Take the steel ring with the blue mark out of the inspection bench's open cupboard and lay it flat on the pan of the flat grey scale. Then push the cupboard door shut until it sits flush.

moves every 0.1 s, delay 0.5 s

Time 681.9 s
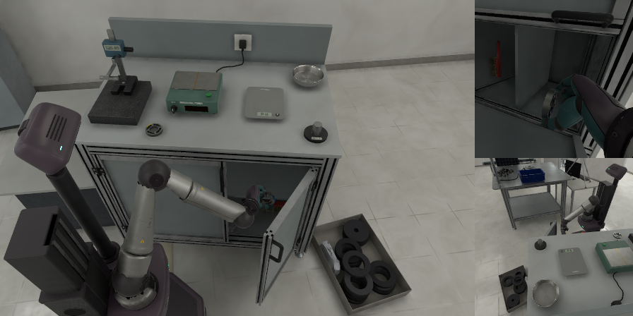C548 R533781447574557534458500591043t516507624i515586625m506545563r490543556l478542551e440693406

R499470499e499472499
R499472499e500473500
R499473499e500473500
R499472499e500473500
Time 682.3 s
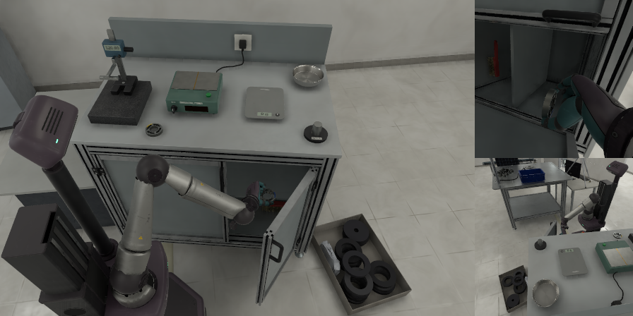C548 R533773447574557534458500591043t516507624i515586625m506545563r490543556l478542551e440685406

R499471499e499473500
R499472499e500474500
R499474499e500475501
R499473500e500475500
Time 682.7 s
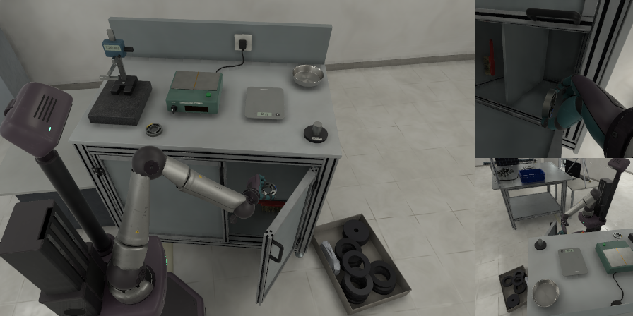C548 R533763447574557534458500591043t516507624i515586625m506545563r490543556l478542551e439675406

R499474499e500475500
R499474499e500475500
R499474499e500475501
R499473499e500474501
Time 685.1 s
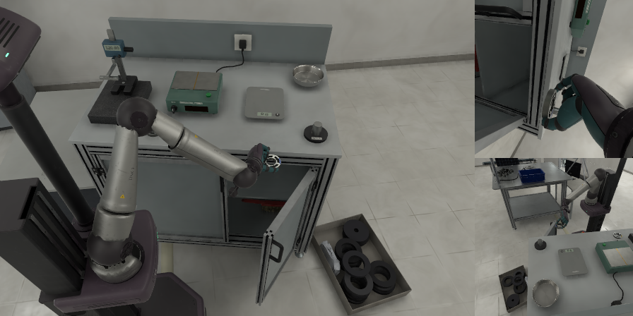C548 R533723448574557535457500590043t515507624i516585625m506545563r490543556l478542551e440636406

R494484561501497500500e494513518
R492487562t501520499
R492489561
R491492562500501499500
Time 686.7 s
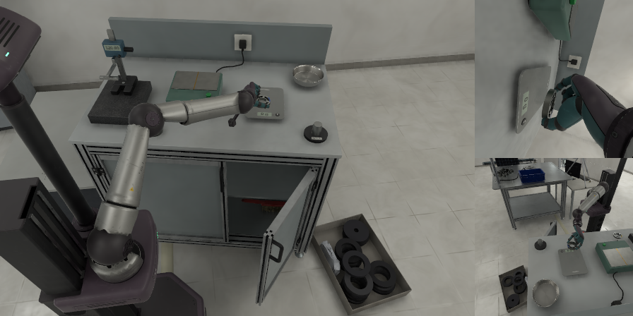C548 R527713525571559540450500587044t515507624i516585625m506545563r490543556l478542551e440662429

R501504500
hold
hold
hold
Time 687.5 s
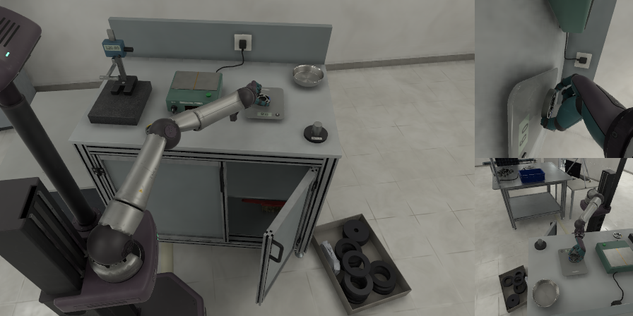C548 R530723538570560538453500588043t517507624i516585625m506545563r490543556l478542551e447677433

R499506498
R499506498
R499498498
hold
hold
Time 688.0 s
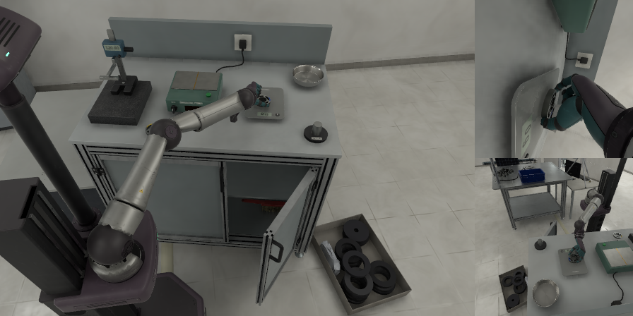C548 R530725538570560538452500588043t517507624i516585625m506545563r490543556l478542551e447678433

hold
hold
hold
Rt500518499i501482498
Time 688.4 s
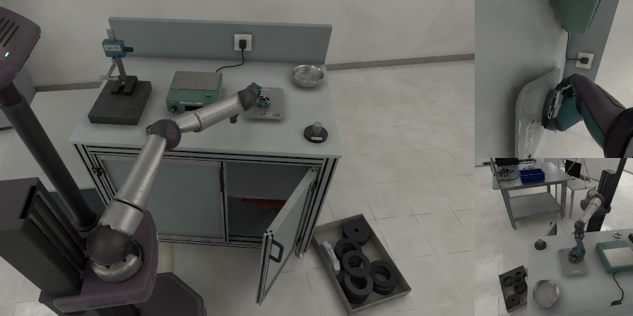C548 R530725538570560538453500588043t516507624i515585625m506545563r490543556l478542551e447678433

Rt500508500i500492500
Rt500499500i500501500
Rt500497500i500503500
Rt500496500i500504500
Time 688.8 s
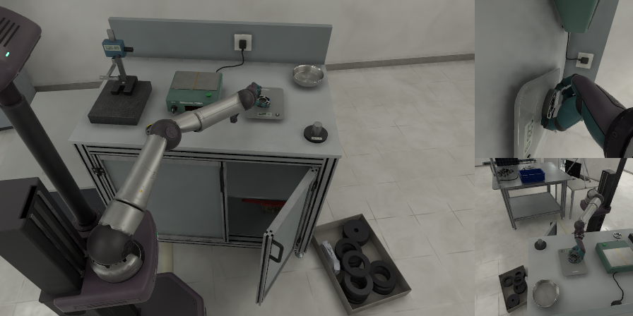C548 R530725538570560538453500588043t516507624i515585625m506545563r490543556l478542551e447678433

Rt499492500i500509500m500499504r500499502l500499501
Ri500507500m500498507r500498506l501498505
Rt499496500m500498508r500499505l500499503
Rt500498500i500502500m500500506r500499503l501499506
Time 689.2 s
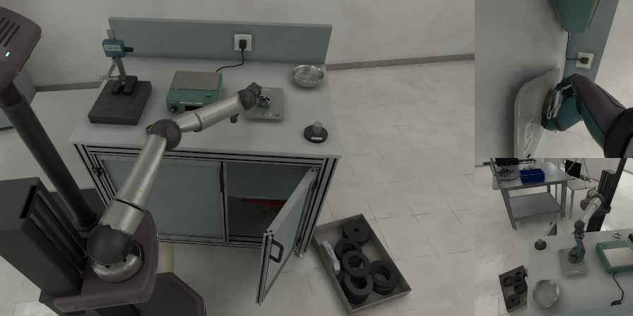C548 R530725538570560538453500588047t516505624i515587625m506545563r490543556l478542551e447678433

R499496498t500496500i500505500m500501505r500500502
R499492498r500500502l501499504
R498485498m500500502r500500502
R497479498r500500502
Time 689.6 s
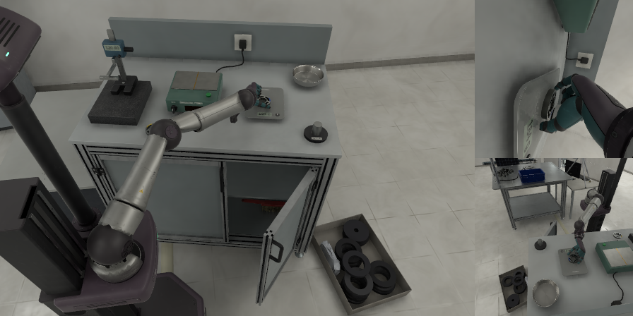C548 R530725538570560538453500588057t515497624i515595625m506543569r490541561l478540555e447678433

R495476497r500500502
R494476496r500500502
R494483496
Rr500499501
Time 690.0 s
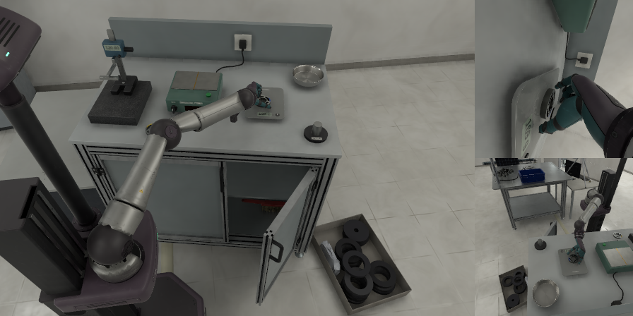C548 R530723538570560538453500588064t515493624i515600625m506544574r490541563l479539559e447677433

R498496498
R499498498
hold
hold
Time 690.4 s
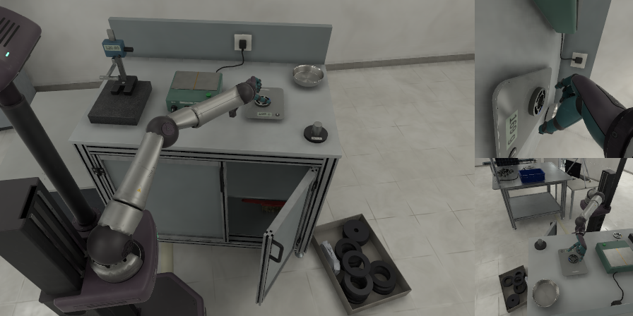C548 R529716537570560538453500588064t515493624i515600625m506543574r490541565l479539559e445673433

hold
R504499490500499500500
R509499479
R518499465500498500500
R522500455500497499500
R527501446500496499500
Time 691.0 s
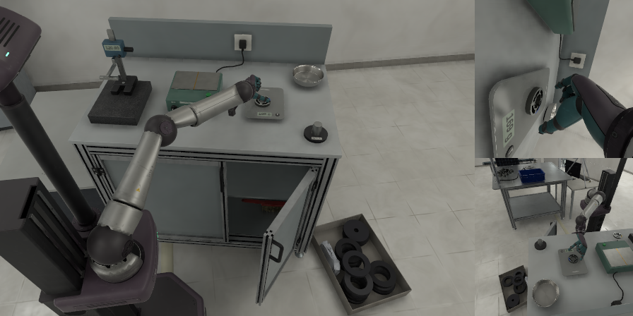C548 R528715537570560538453500588064t515493624i515600625m506543574r490540566l479539559e444672432

R529501442500496499500
R530501440501497500500
R530501439501497500500
R529502439
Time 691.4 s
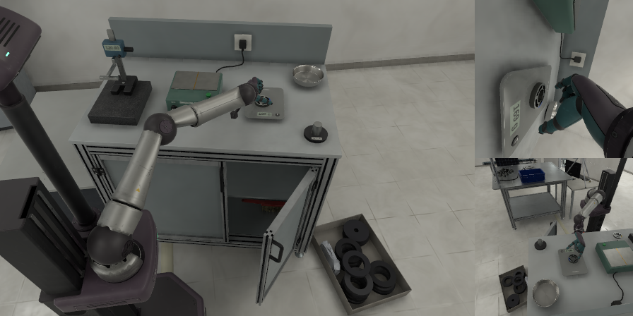C548 R532715530570560539451500587064t515493624i515600625m506543574r490540566l479539559e445667429

R529502439500498499500
R527503439
R527503438
R526503438500501500500
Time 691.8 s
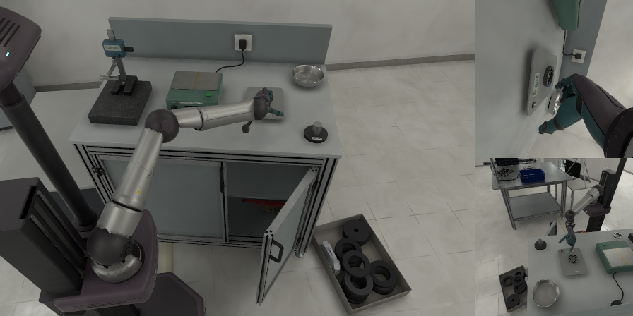C548 R542716511569559542448500585064t515493624i515600625m506543574r490540566l479539559e451658423

R525504437
R523504437500503500500e515496485
R521506437500504500500
R517507437500507500500
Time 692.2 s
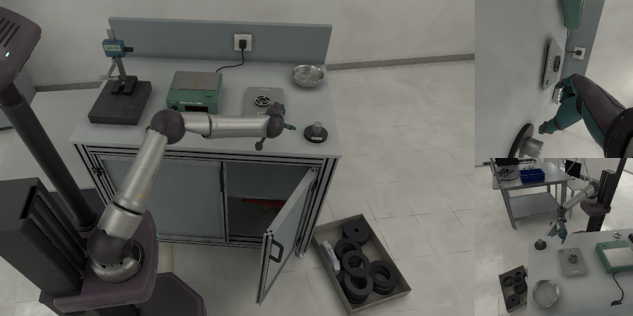C548 R552717491568558544446500584064t515493624i515600625m506543574r490540566l479539559e457654416

R514509436500510500500
R509511436500512500500
R506514436499513500500
R504518437499513501500
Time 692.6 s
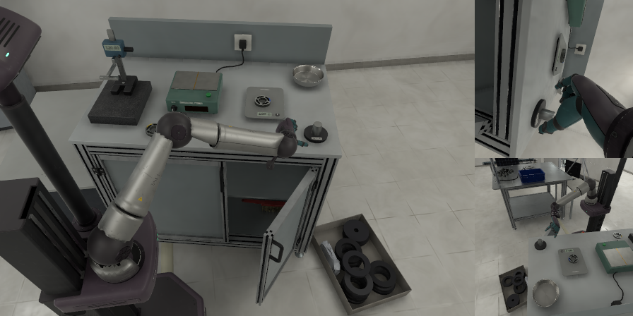C548 R561719469569558543447500585064t515493624i515600625m506543574r490540566l479539559e462652410

R503522438500511501500e508499492
R502526439500507501500
R502529440
R502533442500499500500
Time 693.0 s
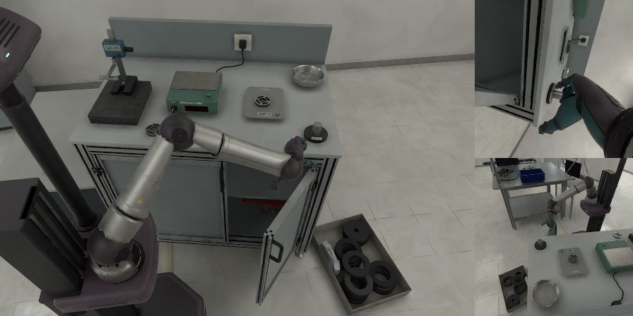C548 R566722448574558535457500590064t515493624i515600625m506543574r490540566l479539559e464648405

R502537444500496500500
R501541446500493500500
R499543448500490500500
R494542454500489500500
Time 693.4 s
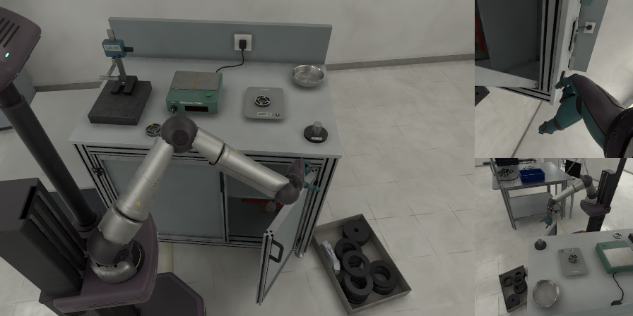C548 R567730427577559526468500595064t515493624i515600625m506543574r490540566l479539559e468649402

R488538462500490500500
R480527479500493500500e514519494
R475516496500495500500
R474506508500496500500
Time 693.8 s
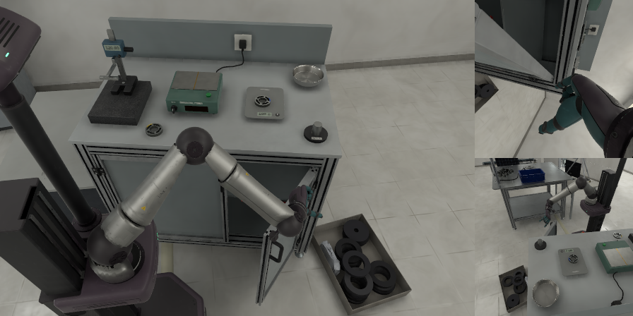C548 R568743408575559530463500593064t515493624i515600625m506543574r490540566l479539559e480657395

R475502512500496500500
R474500512500493500500
R470500514500490500500
R466499518500486500500
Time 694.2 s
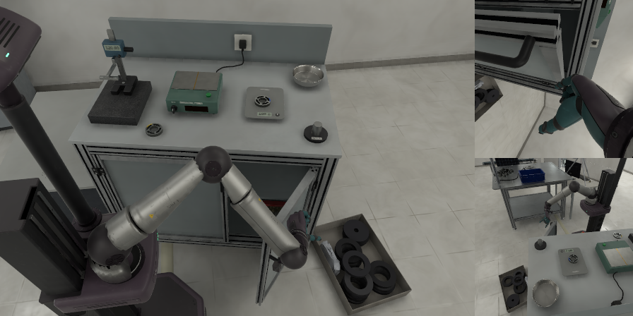C548 R564755397572559538454500589064t515493624i515600625m506543574r490540566l479539559e487664391

R463499522500484500500
R461499528500483500500i500502499
R460500532500483500500i500503499
R462499536501483500500i500503499
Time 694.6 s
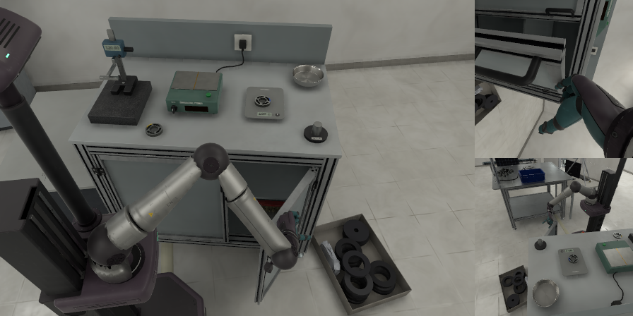C548 R555756401569558542448500586063t515493624i515599626m506543574r490540566l479539559e484662394

R465500538501483500500i500504499e486499519
R469499540501483500500
R472499543500484500500
R475500545500484500500
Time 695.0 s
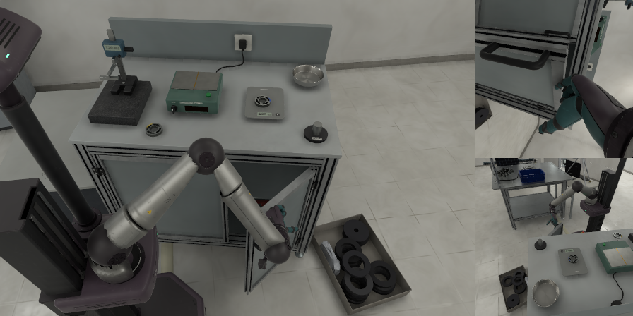C548 R542756410561558554434501575063t515493624i515598626m506543574r490540566l479539559e480660398

R478500547500485500500
R481500547500486500500
R485499547501486500500
R489499544501488500500i499500500
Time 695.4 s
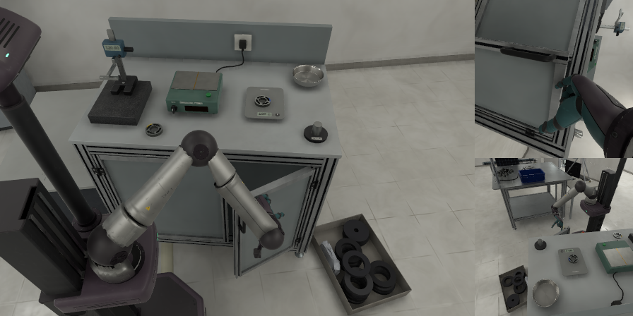C548 R530756423549558565420500560064t515493624i515601625m506543574r490540566l479539559e475659404

R492499540501489500500i500499500
R495499534500491500500e495511512
R496499528500492500500
R497499523500494500500
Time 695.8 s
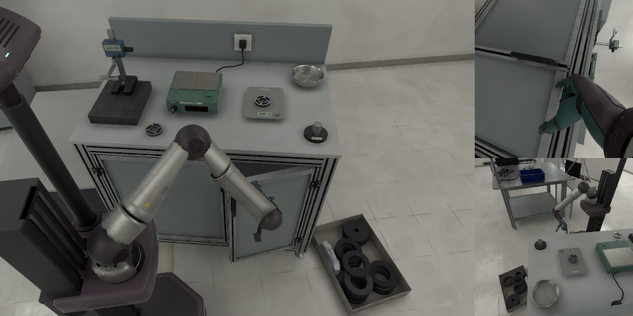C548 R523757440537558572411501546064t515493624i515602625m506543574r490540566l479539559e471660409

R499498519501495500500
R499499516501496500500
R499499513500496500500
R500499511500497500500
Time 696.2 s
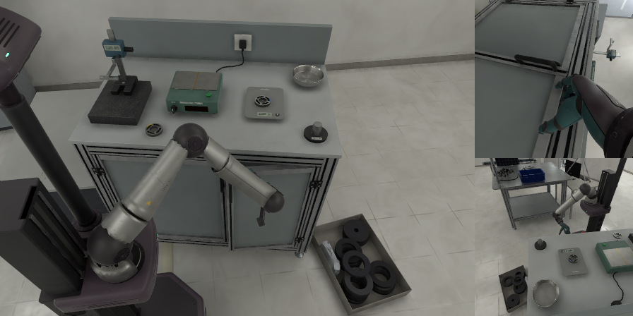C548 R520757454528558577406500534064t515493624i515600625m506543574r490540566l479539559e469664413

R500499509
R500499505
hold
hold
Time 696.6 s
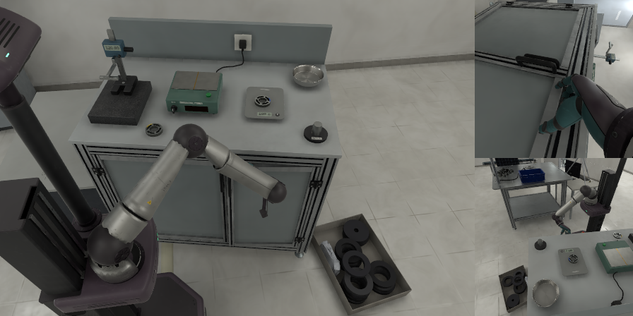C548 R519757461523558579404500528064t515493624i515601625m506543574r490540566l479539559e469666415

hold
R498499490t500495499i500505499
R497499479
R494498464500503500500
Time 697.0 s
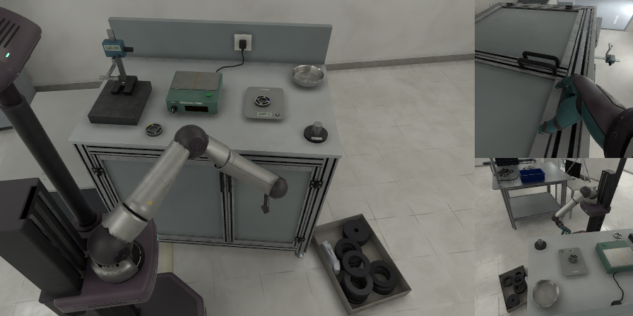C548 R519757464521558579403500526064t515493624i515601625m506543574r490540566l479539559e470667415

R492496454500507500500
R489495449500511500500
R488494450500513500500
R489495459500512500500e494483492
R491496469500510500500e495488495
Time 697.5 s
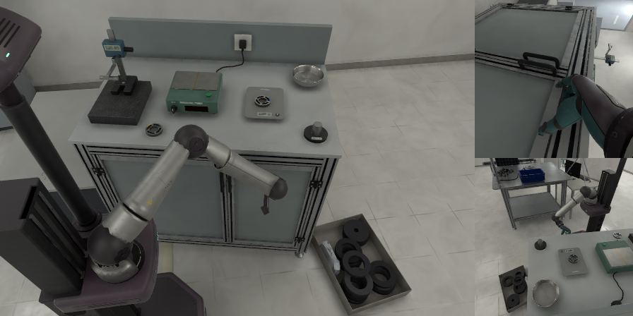C548 R519757460521558579403500526071t515489623i515605624m506543574r490540566l479539559e470665414

R494498482500506500500
hold
R498499497500501500500
hold
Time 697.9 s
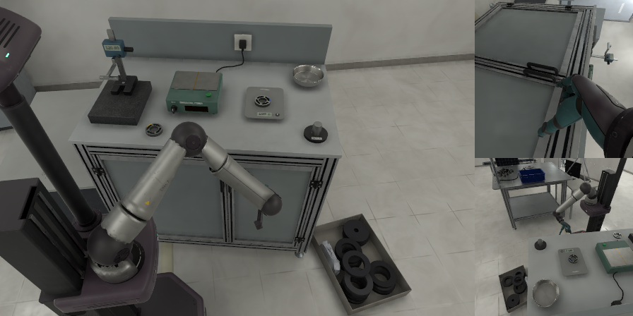C548 R516755443531557576407500538071t515488623i515606624m506543574r490540566l479539559e468658410

R499499499
hold
hold
hold
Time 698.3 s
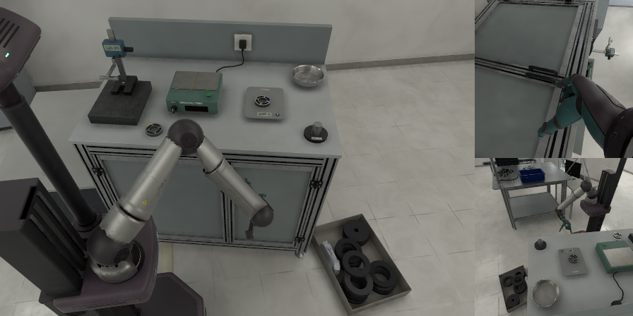C548 R515755437536557573410500545071t515488623i515606624m506543574r490540566l479539559e468656409

R499499499
hold
hold
hold
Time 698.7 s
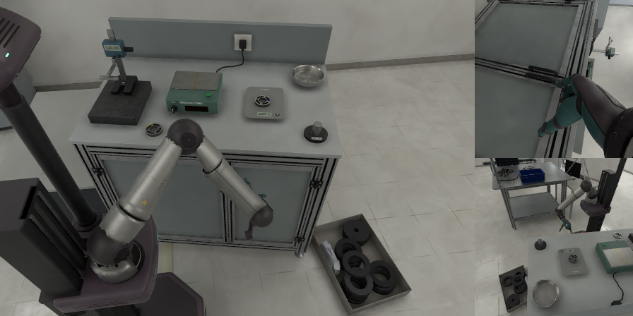C548 R515755437537558573411500545071t515488623i515606624m506543574r490540566l479539559e467656409

hold
hold
hold
hold
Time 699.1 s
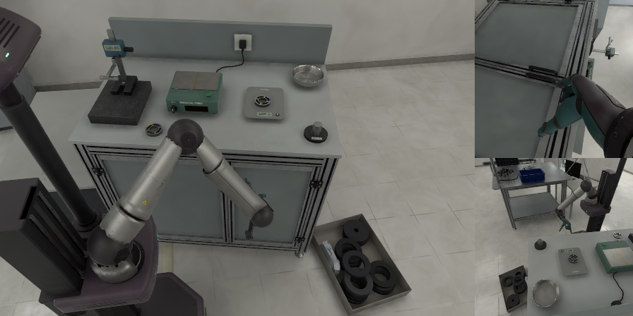C548 R515755437537558573411500545071t515488623i515606624m506543574r490540566l479539559e467656409

hold
hold
hold
hold
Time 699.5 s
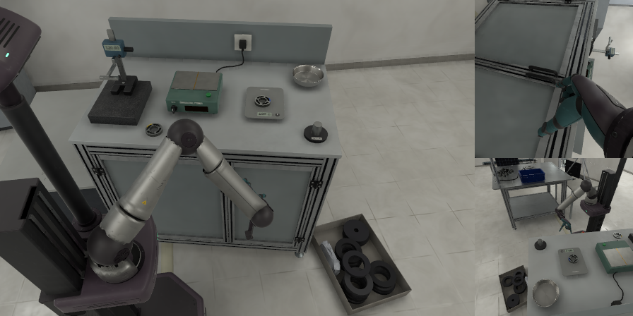C548 R515755437536558573411500545071t515488623i515606624m506543574r490540566l479539559e467656409

done
